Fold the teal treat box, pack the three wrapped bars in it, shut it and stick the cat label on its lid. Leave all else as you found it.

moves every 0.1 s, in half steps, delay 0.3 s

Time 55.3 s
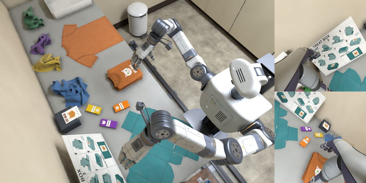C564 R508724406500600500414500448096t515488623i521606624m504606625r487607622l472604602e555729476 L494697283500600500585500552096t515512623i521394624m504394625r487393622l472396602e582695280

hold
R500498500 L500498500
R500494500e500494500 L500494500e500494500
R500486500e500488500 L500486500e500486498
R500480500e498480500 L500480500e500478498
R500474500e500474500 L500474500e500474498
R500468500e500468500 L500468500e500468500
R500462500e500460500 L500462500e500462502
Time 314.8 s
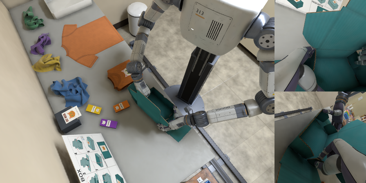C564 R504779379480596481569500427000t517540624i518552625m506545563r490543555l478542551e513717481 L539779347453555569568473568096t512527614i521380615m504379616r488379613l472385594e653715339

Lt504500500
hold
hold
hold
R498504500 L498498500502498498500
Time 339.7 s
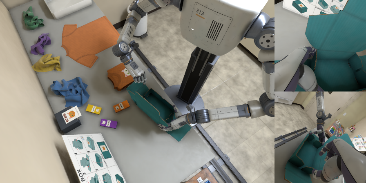C564 R501749392510596475571476434028t515517624i516577626m506544574r490540566l478539559e502703495 L539778347447556563565480573096t518527615i521381616m504381617r488380614l472384593e655711335

R449534551484498484500t500504499i500495499
R461540537490498490500t501515498i501484497m500500498r500500498l501500498 Lt485489503
R472544526494498494500t500505499i500494499m500499500r499500500l501500500
R474544524496498496500t501516497i501485497m500500498r500500498l500500499
R484550516498500496500t499496501i499505501m500500501r500500501l500500501 Lt490493503i500499499r500504502l500503503
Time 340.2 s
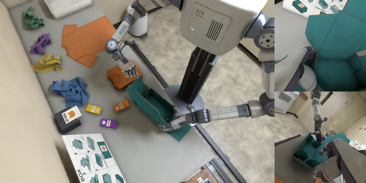C564 R488756405525589462566456440025t515519624i516574625m506544574r490540566l478539559e505703497 L539778347447556563565479573096t517527615i521382616m504381617r488380614l472384593e655711335

R500558498498500496500 Lt496494503i501500500r500505503l500504504
R516556480498498496500 Lt497491504i500502501m500503501
R524540470498498498500 Lt497489505i500504502m500504501
R531520466494500496500t501493500i500507500
R537500463488500490500
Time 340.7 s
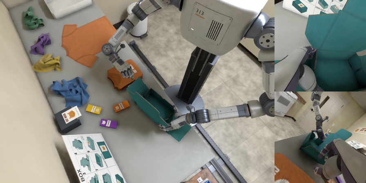C564 R485769409529586458565450442018t515524624i515570625m507544574r490540566l479539559e506709490 L539778347447557563565480573096t519526615i521381615m504380617r488384616l472387596e655712335

R541488459486498486500t500492500i500507500 Lr500501501
R541482455486498486500i500504500 Lt493494503i499501501m500502501
R543488455488498488500t500495500i500506500 Lt493496502m500501501
R545496455490498490500i500506500 Lt493497501i499500500
R543506457492498492500t500493500i500511500 Lt493498501
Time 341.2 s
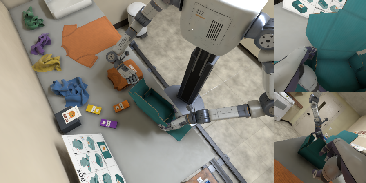C564 R495771398537579452561440448031t515515624i515578625m507544574r490540566l479539559e511715484 L539778347447557563565480573096t522524616i522382616m504382617r488385617l472388597e655711335

R543516463494500494500i500510500 Lt493499500i500499500m500501500
R543518467t500499500i500505500 Lt492500500m500501500
R541512467502500502500
R530504472504500504500i500498500 Lt492500500i500501500
R514502486i500497500 Li500501500
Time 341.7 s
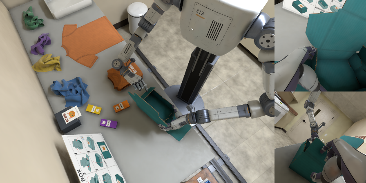C564 R507772387543572446556432454044t515507624i515589625m507544574r490540566l479539559e516720477 L539778347447557563565480573096t523524616i521380615m504381618r488386618l472388597e655711335

Ri500497501 Lm500501501
Rt500505500i500495501
Rt500509500i500491500m500500498r500501498l500500498 Lt493499500
Rm500500497r500500497
Rm500500497r500500497l500500498
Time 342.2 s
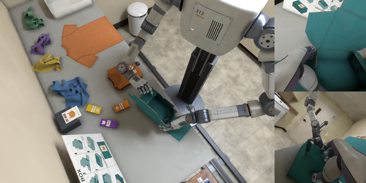C564 R512773383542574447557433453042t515509624i515587625m507544574r490540566l479539559e518720476 L539779347446557562565481574096t522526616i521379615m504380617r488386618l472388597e655712336

Rt501508500i501494500m500500498r500500498l500501498
R502500498500500502500t501509500i501494500m500500498r500501498 Lt493498501
R502504496508500508500i501494500e492494512
R504510494520502518500 Lt493497502
R504512494526502524500 Lt493498501
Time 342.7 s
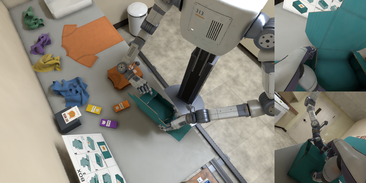C564 R512773383542574447557433452036t515512624i515581625m507544570r490540562l478540556e518720476 L539779347446557562565481574096t522526615i521379615m504380618r488386618l472388597e656712336

R504512494524502524500
R502512494522504522500t500507499i500492499
R502512494520504520500 Lt493499500
R500510496516502518500t500506499i500493499
R500510496516502516500t501506500 Lt493500500
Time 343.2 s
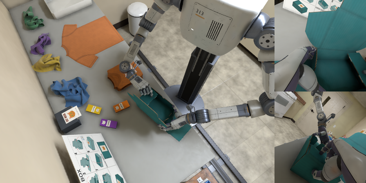C564 R512775383527588461567454441029t515517624i516578625m507544569r490541561l478540556e515718481 L539779347446557562565481573096t522525615i521379614m504380618r488386618l472388597e656712336

R498510498512502512500i500494500 Lt493499501
R496508500506502506500t501505500 Lt493497502
R496506502504502502500t501506499i500494499 Lt493496502i500502501
R496506502502500502500t500506499i500494499
R494504502502500502500 Lt493498501
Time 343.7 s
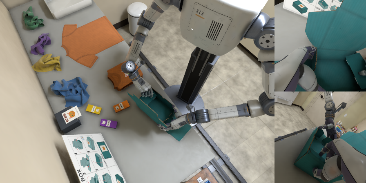C564 R511778383513596473571473435021t515522624i515573625m507544569r490541561l478540556e513717482 L539779347446557562565481574096t522526615i521379614m504380618r488386618l472388597e656712337

R494504502t501505500
Rt501505499i501494499 Lt493499500
Ri501493499l501500499 Li500501500
Rt501504500i501492499m500500499r500500499 Lt492500500
Rt500504500 Lt493499501
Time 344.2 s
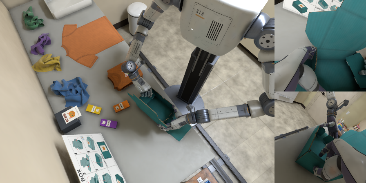C564 R510779383511596475571475434016t515527624i515570625m507544569r490541561l478540556e512716482 L539779347447557563565481573096t523525616i522379614m504380618r488386618l472388597e655712336

Rt500505500 Lt493496502i499502501m500502500
Rt500507499i501491498m500500499 Lt493494503i499503502m500503501
Rt501509498i501490498r500501499l500500499
Rt501510498i501489498
Rt501511497i501490497m500500499r500501498l500501499 Lt493496502i500502501
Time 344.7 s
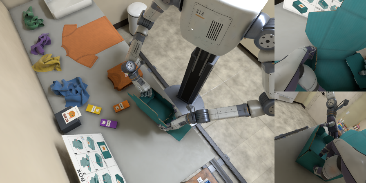C564 R510779383511596475571475434013t516528624i516568625m507544568r490541561l479540555e512716482 L539779347446557562565481574096t522525615i521379614m504380617r488386618l472388597e655712336

Rt500512497i501489497m500501498l500501499 Lt493497501m500502500
Rt500513497i501488497m500501498r499501498l500501498 Lt493498501
Rt501510498i501492498m500501498r499501498 Li500501500m500501500
Rt501506499i501496499m500500498r500501498l500501498 L500504502500500500500t492500500
Rt500503499i500498499r500500499l500500499 L498500502504498496500
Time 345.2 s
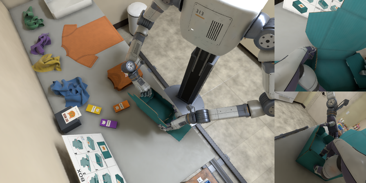C564 R510779384511596475571475434009t516530624i516564624m507544566r490542559l478541553e512716482 L540779347447557563565480573096t523524616i521380615m504380617r488386618l472388597e655712336

Rt500502500i500499500m500500501r500499501l501500501 L496496502506498494500t493499500i500501501
Rt500501500i500499500m500500503r500499502l501499502 L498494504510498492500t496496502i500502502m500503501
Rt500501500i500499500m500499504r500499503l501499503 L498492504510498492500m500503501r500499499
Rt500501500i500499500m500499504r500499503l500499503 L498496506t500502499i500498498m500499498r500494496l499496496
Rt500501500i499500500r500499503l500499503 L500500508500502500500t500511493i500493494m500494495r500491493l499493493
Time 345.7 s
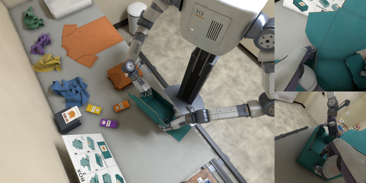C564 R510779383511596475571475434011t516529624i515566625m507545565r490542558l478541552e512716482 L539778347448556564564476573096t516524616i521379614m504379617r488386618l472388597e655712336

Rm500500503r500499503 L502502508498502502500t499514490i500490492m500491493r500489491l498490490
Rt500501500l501499502 L502502508m500492493l498491491
Ri500499500m499500502r500500502 L502502508498500502500t500504495m500495496r500492494l499494494
Rm499500502 L502502508498500504500r500495496
Rt500501500l500500501 L502502508
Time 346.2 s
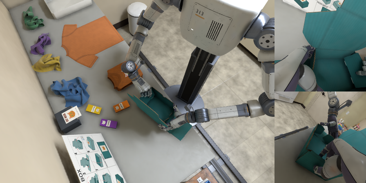C564 R510778383511596475571475434013t515528625i515568625m507543570r490541562l478540556e512716482 L539777349449556566563472573096t515534609i521372609m504373611r488375609l470379588e656712337

Rr500500501 L500504508498502506500
Ri500499500m500501502 L500508506494502516500
L502512504492502526500
L502514502490502530500
L502514500490502528500i502503502
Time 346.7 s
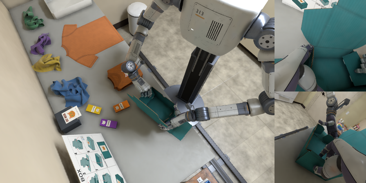C564 R510778383511596475571475434013t515528625i515568626m506543571r490541564l479539558e512716482 L540778351446554565564477573096t515536606i520369606m504370608r488369604l469375584e656713338

Rm500500502 L502514502492502516500t494499501
L502514502t492498502i502503502
Lt489498502
Lt487498502i502502502
Lt486493507i501501501m500508507r500509507l502506507
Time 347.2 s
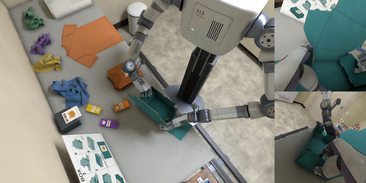C564 R510778383511596475571475434013t515528625i515569626m506543571r490541565l479539558e512716482 L540779350438547563568493573096t526538605i520370606m504370608r488369604l469375584e654711333

L502512502494498506500t488489510m500506506r500506505l501504505
L502510502t489494505i501503502m500500499
L502510502496496504500t488495503
L502510500t487492505i500506504m500500499r500502502l501502502
L502508500496496502500m500502501
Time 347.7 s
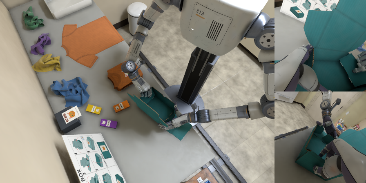C564 R510778383511596475571475434013t515528625i515569626m506543572r490541565l479539558e512716482 L540779350437547562568493573096t528536607i521370607m504374613r488375609l471379589e654711333

L504508500t489490507i500505504
L504510498t490490507i500504503m500502501
L504510496494496502500t490490507i500504503
Lt490489507i500505503m500502501r500501501l500501501
L504510498496496502500t490488507i500505503m500502501
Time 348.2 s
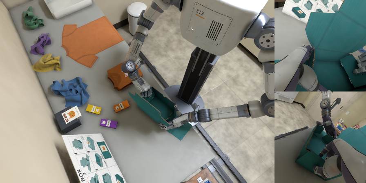C564 R510778383511596475571475434013t515528625i515569626m506543572r490541565l479539558e512716482 L541778350437547562566492574096t525535608i521374610m504374611r488377611l471381591e656711335

Lt490487508i499505503r500502501
Lt490487508i499505503m500502502l500501501
Lt490486508i499505503m500502502
Lt490484508i499506503m500503502r500501501l500501501
Lt490484508i499506503m500503502r500502502l500502502
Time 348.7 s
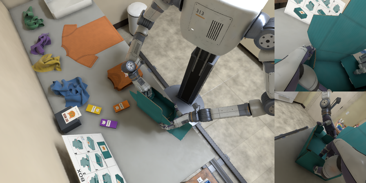C564 R510778383511596475571475434013t515528625i515569626m506543572r490541565l479539558e512716482 L541778350436547561565491576096t526531611i521378613m504377613r488379612l471382591e657711336

Lt490484508i500506503m500503502r500502502
Lt489484507m500503501r500502502l500502502
Lt489484507i500506503m500503501r500502501
Lt489484507l500501501
Lt489484507i499506503m500504502r500502501l500502501
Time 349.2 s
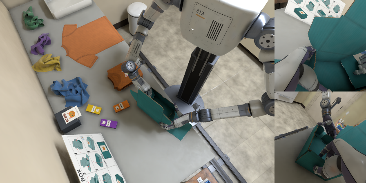C564 R510778383511596475571475434013t515528625i515569626m506543572r490541565l479539558e512716482 L541778349435546561565491576096t528527614i521382615m504380615r488381614l471384594e657711336

hold
Lt487488505r500502501l500501501
Rt500503499i501496499 Lt486491504i500505502l500501501
R498506502502498500500t500507498i502491498m500501500r500500499 Lt486494503i500503502m500502501r499502501
R496506504502496502500i501491498m500501499r500500498l500501499 Lt486496502i500502501m500501501
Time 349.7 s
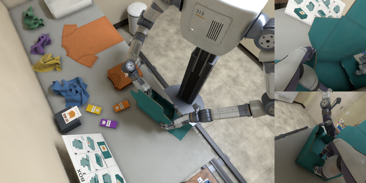C564 R510778383511596475571475434013t515528625i515569626m506543572r490541565l479539558e512716482 L541778349435546560565492576096t530521617i521383616m504381616r488384616l471387596e657711336

R494506504m500500499l500501498 Lt485498502i500501501
R496508504500496500500t500507499m500500499r500500498 Lt485499502i500500501m500500501
R494514506 Lt485500501
R492520508i501493498m500500499l501500499 Lt485500500i500501500
R490528510502500500500t500507498i501491498r500501499 L500512504t485500500i500501500
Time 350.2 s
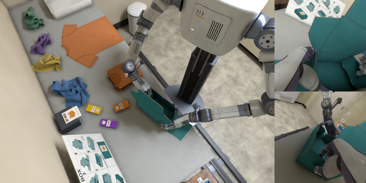C564 R510779384511596476572476435010t515530624i515565625m506544570r490541563l478540557e511716481 L541778349435546560564492576096t530523616i521382616m504381617r487386617l472388597e657712337

R490532510504500502500t500507498i501489497m500499500r500501498l500500498 Lt485500500
R492534510508500504500t501509497m500498500 Lt485500501m500501500
R492538508512502508500 Lt486500501
R492540508512502508500t501511497i502488497r500500499l500501499 Li500501500
R494540508512502508500 Lt486500501
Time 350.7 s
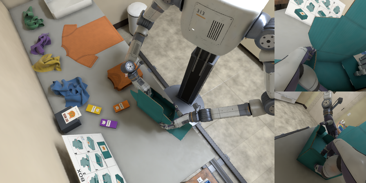C564 R510780384510596476573477436008t515533623i515565625m506547566r490541560l479540555e511716481 L541778349434546560564492576096t529525615i521380615m504380617r487385617l472388597e657712337

R494542508514502510500t501513496i502487496m500497501r500501498l500501498
R494542508514502510500t501514496i502486496m500498501
R494542510514502508500t501515495i502487496m500498501r499501498 Lt486498502
R492542510512502506500t501516495i502487496m500498501 Lt486497502i500502501
hold
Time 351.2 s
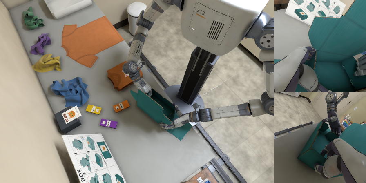C564 R510780384500599484574489433006t516533623i516561623m506547563r490542558l478541553e510716480 L541778349434546560564492576096t529526614i521380615m504380616r487385617l472388597e657712337

R492540512504500500500
Rm500499501r500501499l500501499
Lt486500501i500501501
R490536512502500496500t502519494i502489496
R488526514496498490500t502520493i502488496r500500499
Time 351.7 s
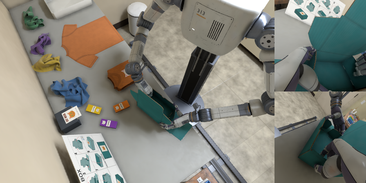C564 R510781383494599488574497432004t515533623i516558623m506546561r489543557l478541552e510717479 L541778349435546560564492576096t530524615i521381615m504379616r487385617l472388597e657712337

R486516516490498482500
R486506516486498480500i502487495 Lt485500501
R486500514486498482500
R490498510490498488500t502520493i503483494
Lr501497499l500497498
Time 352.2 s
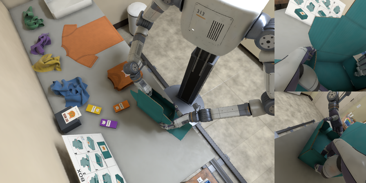C564 R509780384503598483574486434004t515534623i516559624m506547562r490543556l478542551e510716481 L541778349435546560564492576096t530526614i521381616m504380617r487386617l472388597e657712337

Lr501495497l500495496
Rt501521492i503481492 Lr500501501l500501501
Lr500498498l500498498
Lr500497498
hold
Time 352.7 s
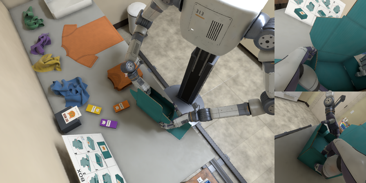C564 R509780385508597479574480435003t516534624i516559624m506546562r490543556l478542551e510715482 L541778350435546560564492576096t530526614i521381616m504381617r488383615l471385594e657712338

hold
R496508502498502498500t502522492i504480492
R496514504496502496500t502523491i504479491
R498520506496502496500t502524491 Lr500506504l500504503
R498524508
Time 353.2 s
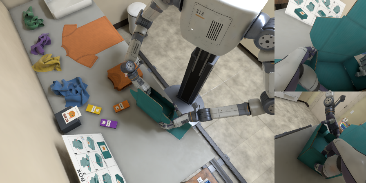C564 R509780385508597478573479435003t516534624i517559624m506547562r490543556l478542551e510715482 L541778350435547560564492577096t530526614i521381616m504381617r488380614l472385594e657712338

R498528508504500500500
R500530506510500504500
R500534506512502506500
R500536506512502506500
R500536506514500506500
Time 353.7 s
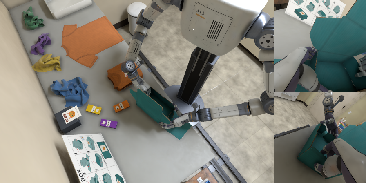C564 R508780385506597478573480434003t516535624i519558624m506547562r490543556l478542551e510715482 L541778350434546559564492577096t530526615i521381616m504381617r488386617l473392600e657712338

R500538506514500506500
R500538506514502508500
R500538506512502506500
R500538506508500502500
hold
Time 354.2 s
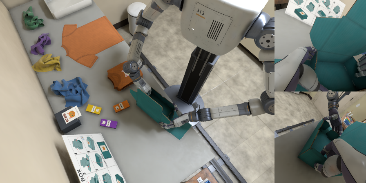C564 R508781385496599486573493432000t516535624i519554623m506546560r490543556l478542551e510715481 L541778350434546560564492577096t530526615i521380615m504380617r488386618l473392600e657712338

hold
R500538506506500498500
R500540506
R502542506506500500500
R502542506508500500500
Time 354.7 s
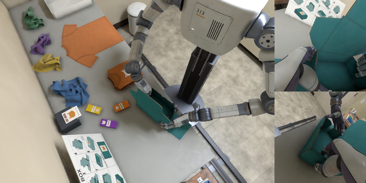C564 R508781385493599489572497431000t516536623i519554623m506546559r490543556l478542551e510716481 L541778350434546560564492577096t530526615i521380615m504380617r488386618l473392600e657712338

R502544506 Lt485497502
R502544506506500498500
R502544506506500498500
hold
hold
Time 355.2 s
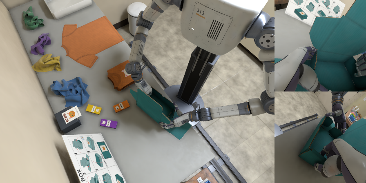C564 R508782385490599491572501431000t516535624i519553623m506545558r490543556l478542551e510716480 L541778350434547559564492577096t530526614i521379615m504379616r488386618l473392600e657712338

Lt486495503i500504502m500502501
L498512494t486489506i500507504m500504502
L498512492t487483507i499511505m500506502
hold
Lt486487506m500505502r500501501l499498498
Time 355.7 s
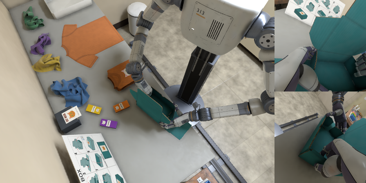C564 R508782385490599492572502431000t516535624i519553622m506545558r490543556l478542551e510716480 L541778350434547559564492576096t530525615i521380615m504380617r488386618l473392600e657712338

Lt485492504i500506503m500503502
Lt485495502i500504502m500501501
Lt485498501i500502501
Rt502522492i500489495 Lt484500500i500501501m501500500
Rt501519493i499492496 Lt484501500i500501500
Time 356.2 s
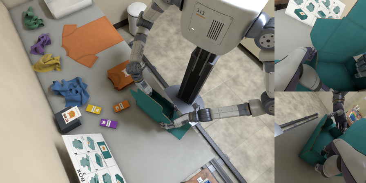C564 R509782385490599492572502431000t516534624i519552622m506545557r490543556l478542551e510716480 L541778349434546560564492576096t531519618i521383617m503383619r488387618l473393600e657712337

Rt501516495i499494498 Lt484502500i500501500m501500500
R500544508t501515496i500496499
Rt500513496i500497499 Lt485500500i500501501
Ri500498499 L500512496t485500500
Rt500513496i500499499
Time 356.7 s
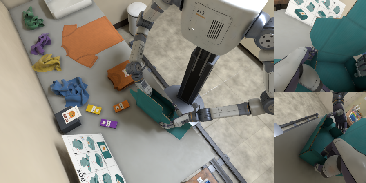C564 R509782384490599492572501431000t516533624i517553622m506545557r490543556l478542551e510717479 L541778350434546559564492577096t530523617i521382616m504382618r488387618l473393600e657713338

Rt500512497
Ri500499500 Lt485498502
Ri500500501
hold
R498542510 Lt485498501m500501500
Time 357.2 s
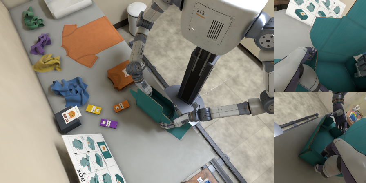C564 R509782384490599492572502431001t516532624i517553622m506544556r490543556l478542551e510717479 L541778350434547559563493577096t530525615i521381617m504382618r488387618l473393600e657713339

Rt500512497
L498504496502502490500t485499501
L496496496508502478500t485499501m500501501
L494490498512502474500t488498501
L492488498512502476500t496499501l499496497e500502506
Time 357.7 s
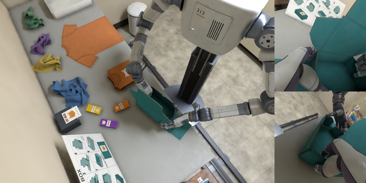C564 R509782384490599492572502431002t515532625i517554623m506544556r490543556l478542551e510717479 L541778350435548560563490577096t527524616i521381616m504381617r488387618l472393600e657713339

L492492502506502486500t498503498i499498498m500498498r500496497l500496497e498500500
L494500506t497509494i500493494m500494495r500488491l498488490e498500500
L496504508t496511491i500491493m500494494r500485488l497485486e500500502
L498506506500502500500t500509492i500492493m500494494e500500504
L498506504498502502500m500494495r500493494l499495494e500502504
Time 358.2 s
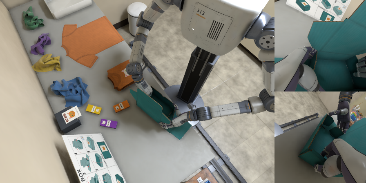C564 R509782384490599492572502431002t515532625i517554623m506544556r490543556l478542551e510716479 L540776350444553564561475575096t515528615i521379614m504377615r488382615l472388597e658714342

L496504502l500497496
L496504504i500499499
L496504504500502500500
L498506504498502502500t500500499
L498506502498500504500
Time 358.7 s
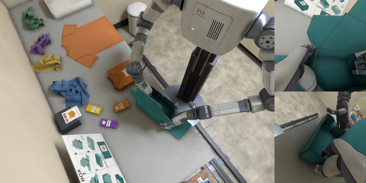C564 R509782384490599492572502431002t515532625i517554623m506544556r490543556l478542551e510716479 L541776352444553564562476575096t515536607i521371607m504369608r488369605l470377586e659714343

L498512504494502512500
L496518504490504520500m500501500
L496522502486504526500
L496524502486502526500t498499501
Rt501513496 L496522504490500516500
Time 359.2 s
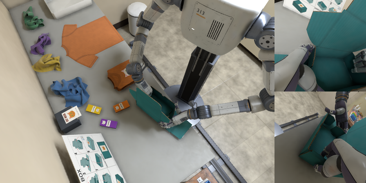C564 R509782384490599492572502431003t515531625i517553623m506544556r490543556l478542551e510716479 L541778353440551562565486574096t516537605i521370607m504369608r488369604l470376585e658713341

Lt489498502
L490518506t487498501
Lt485498501
R494504498500500498500 L494502498500500500500t484498501
Lt483497501
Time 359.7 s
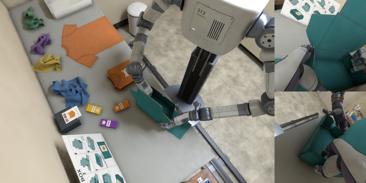C564 R509782384490599493572502431003t515531625i517553623m506544556r490543556l478542551e510716479 L542779353436547561568496574096t525537606i521370607m504370608r488369604l470376585e656712336

Ri500499499 Lt493499500
Ri500496498 Lt502500500
Ri500497499 Lt505500500i500502502
Lt506500500
Rt500512497i500497499 Lt505500500
